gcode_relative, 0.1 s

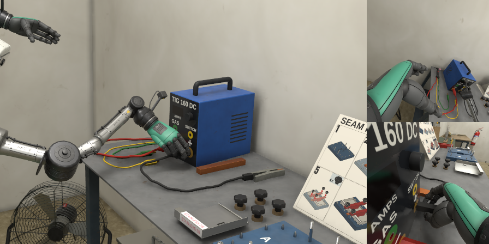R 784 -237 49, 55 3 -83, 19 -98 10, 15, tips 8 34 122, 24 64 125, 4 64 125, -10 43 56, -22 42 51. L 407 184 381, 49 -72 -49, -83 -56 -2, 96, tips 15 12 123, 21 -106 124, 4 -106 125, -13 -107 122, -28 -104 102. Base. Camera 145 -1714 663, 38 88 -30, 92 -39 4

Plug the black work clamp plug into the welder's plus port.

T1 G91 G1 X3.6 Y2.3 Z0.2 A0.3 B-0.4 C-1.0 S0.2
M100 (base) 0.2 0.0 0.1
